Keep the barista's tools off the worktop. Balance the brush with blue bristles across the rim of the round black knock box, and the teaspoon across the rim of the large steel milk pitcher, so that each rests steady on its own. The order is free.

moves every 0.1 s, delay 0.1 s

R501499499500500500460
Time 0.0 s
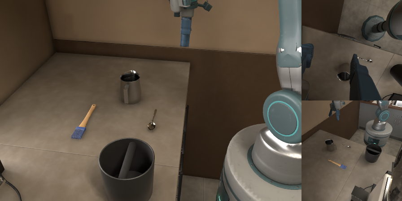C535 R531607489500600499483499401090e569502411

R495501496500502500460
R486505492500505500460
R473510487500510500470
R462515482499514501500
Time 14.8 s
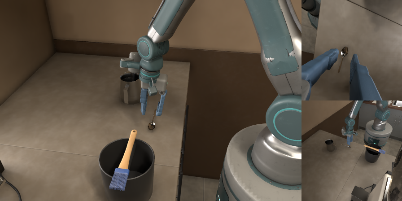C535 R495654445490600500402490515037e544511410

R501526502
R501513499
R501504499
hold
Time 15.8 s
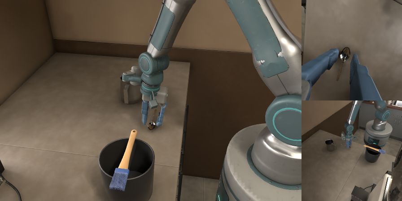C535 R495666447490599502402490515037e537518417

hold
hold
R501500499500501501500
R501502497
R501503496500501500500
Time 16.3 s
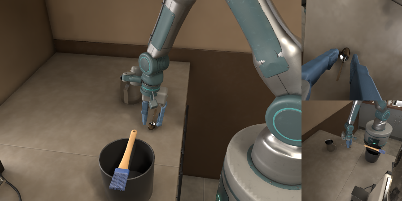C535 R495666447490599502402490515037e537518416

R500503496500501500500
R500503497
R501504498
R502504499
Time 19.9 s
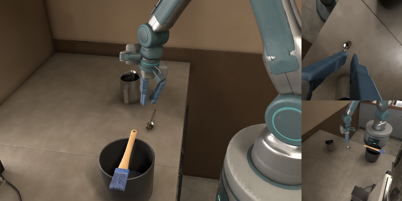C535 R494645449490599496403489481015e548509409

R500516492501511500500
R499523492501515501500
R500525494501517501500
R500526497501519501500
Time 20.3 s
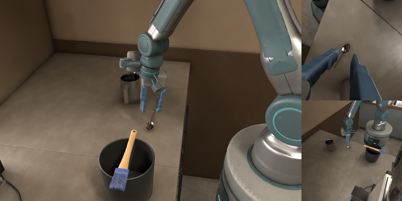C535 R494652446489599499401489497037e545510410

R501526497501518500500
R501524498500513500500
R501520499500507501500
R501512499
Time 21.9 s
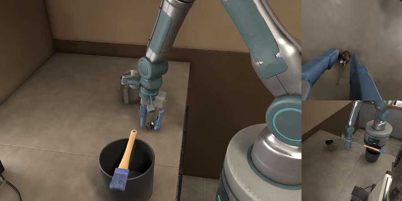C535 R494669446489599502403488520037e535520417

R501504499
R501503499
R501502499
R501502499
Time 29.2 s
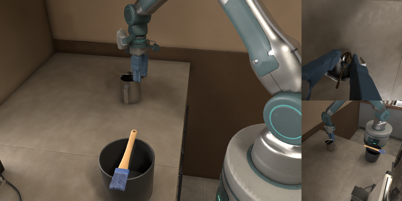C535 R486643485498599487453488413031e539527432

R500495498501500500508
R500493497
R500491497
R501483498
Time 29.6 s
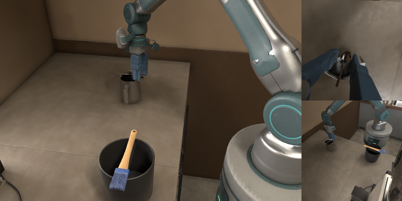C535 R486642485498599488452489413039e539526431

R502474498
R505462498
R510454497
R516453496
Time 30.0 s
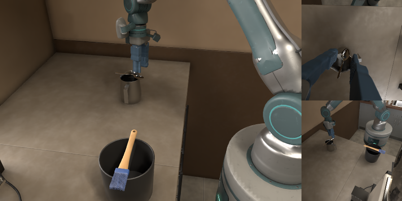C535 R486630485498599488453489413039e542522428

R520458495
R520469495
R516479496
R510490497
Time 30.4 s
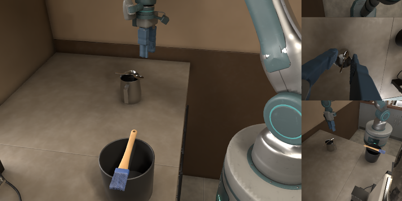C535 R494615483497599489453489413039e550514422

hold
hold
hold
hold
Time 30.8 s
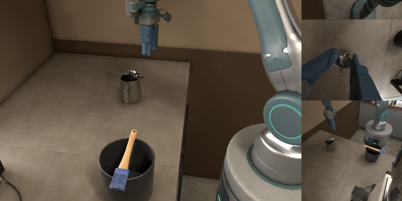C535 R495614483498599488453489413039e551513421

hold
hold
hold
hold
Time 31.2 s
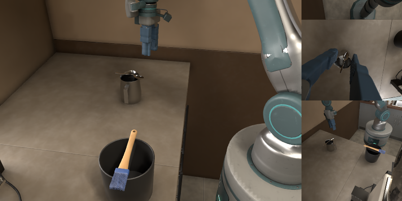C535 R495613483498599488453489413039e551513421

hold
hold
hold
hold
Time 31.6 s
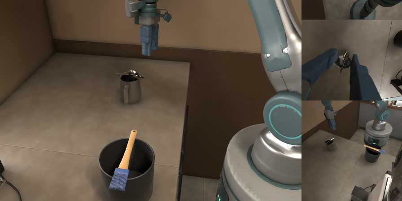C535 R495613483498599488453489413039e551513421

done
